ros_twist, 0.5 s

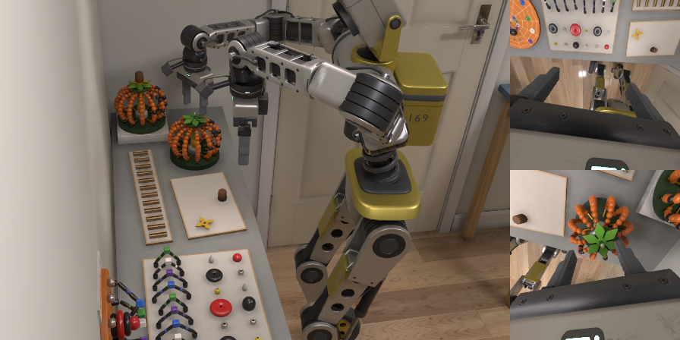R 463 -277 191, 0 0 -100, 65 -76 0, 64. L 336 224 408, 0 0 -100, 0 -100 0, 110. Base. Camera 373 1330 1160, -5 -80 -60, -100 2 5

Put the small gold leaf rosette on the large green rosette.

right_twist: {linear: {x: -0.028, y: 0.216, z: -0.063}, angular: {x: 0.00, y: -0.01, z: 0.45}}
right_gripper: {position: 0.050}
left_twist: {linear: {x: 0.000, y: 0.000, z: 0.000}, angular: {x: 0.00, y: 0.00, z: 0.00}}
left_gripper: {position: 0.110}
cmd_vel: {linear: {x: 0.000, y: 0.000}, angular: {z: 0.000}}
